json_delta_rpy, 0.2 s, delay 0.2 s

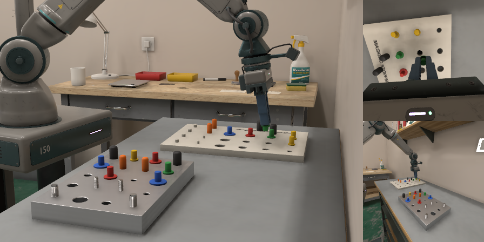R 630 187 77, 18 3 -98, 15 -99 0, 10. Camera 941 -878 315, -44 87 -22, 89 45 0

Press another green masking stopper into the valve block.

{"arm": {"position": {"x": -21.5, "y": -42.0, "z": 1.3}, "grip": 0.00}}
